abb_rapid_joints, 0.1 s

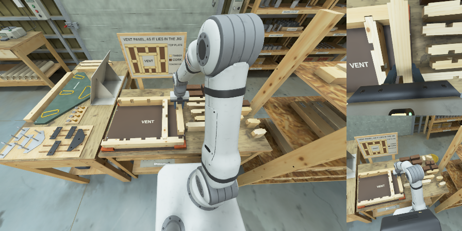R joints -12 22 117 -1 39 12, 518 91 146, 5 0 -100, 0 -100 0, 37. Torso joints 543. Base. Head -2 52. Camera -1 147 718, 62 -2 -79, -4 -100 0
MoveAbsJ [-11.6,21.6,116.9,-1.3,38.6,12.4], vmax, fine, tool0;
g_MoveTo 37.1;
Set_torso [543.4];
Set_base [0.0,0.0,0.0];
Set_head [-2.1,52.0];

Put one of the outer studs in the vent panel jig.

MoveAbsJ [-11.6,22.7,117.1,-1.2,37.8,12.8], vmax, fine, tool0;
g_MoveTo 25.6;
Set_base [-0.1,0.0,0.0];
Set_head [-2.1,51.8];
